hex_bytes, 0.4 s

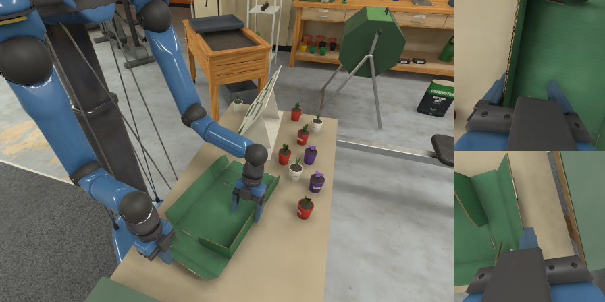R -191 711 356, 17 98 -9, -53 2 -85, 0. L 48 752 540, -14 94 -31, -86 4 52, 81. Base. Camera 1573, -2 65 76, 100 3 0

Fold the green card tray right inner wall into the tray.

8585B86269789057EE930800800800800800800250800800800
